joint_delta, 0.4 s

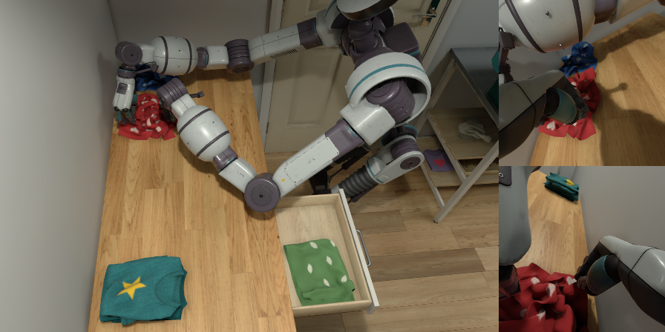R joints 85 12 -30 60 60 -84 -47, 915 -52 881, -1 -1 -100, 34 94 -1, 0, tips 20 49 152, 31 59 154, 4 60 153. L joints 76 18 -43 93 59 -80 -18, 756 -63 883, 1 0 -100, -38 92 0, 0, tips 20 -55 153, 31 -63 155, 5 -61 153. Torso joints 424. Base. Camera 595 1064 2019, -9 -61 -79, -100 7 5

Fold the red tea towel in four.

R504500502505502494506500t505530486i497480489m502491495 L504502502507507490501500t502498499i499502498m501498500 B500500500
